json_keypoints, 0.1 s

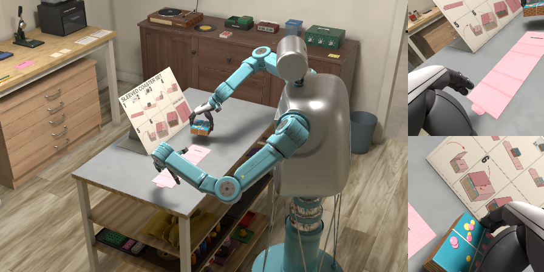R 534 -223 80, -1 0 -100, 100 -9 0, 83, tips 15 -1 124, 21 96 125, 4 97 125. L 554 221 93, -25 -23 -94, -76 64 5, 96, tips 15 18 120, 21 -112 121, 4 -112 122. Base. Camera -29 1857 1297, 22 -83 -51, -97 -25 -1
{"right": {"points": [535.0, -222.8, 200.4, 483.3, -218.4, 80.6, 585.5, -228.0, 80.1], "thumb": [15.2, -1.2, 124.0], "index": [21.3, 96.1, 125.1], "middle": [4.0, 96.9, 125.1]}, "left": {"points": [583.8, 248.8, 205.8, 509.4, 258.6, 95.7, 598.0, 183.9, 90.2], "thumb": [15.0, 17.9, 120.0], "index": [21.1, -111.6, 120.8], "middle": [4.3, -112.1, 122.4]}, "base": [0.0, 0.0, 0.000]}

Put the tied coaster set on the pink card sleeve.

{"right": {"points": [539.3, -184.0, 199.6, 495.2, -190.4, 79.8, 582.4, -178.8, 79.4], "thumb": [16.2, 21.3, 124.0], "index": [21.0, 81.2, 126.2], "middle": [4.0, 89.1, 125.2]}, "left": {"points": [584.1, 248.9, 205.2, 509.2, 258.5, 95.4, 597.7, 183.8, 89.7], "thumb": [15.0, 18.0, 120.0], "index": [21.0, -112.2, 120.8], "middle": [3.9, -112.4, 122.1]}, "base": [0.0, -0.2, 0.000]}
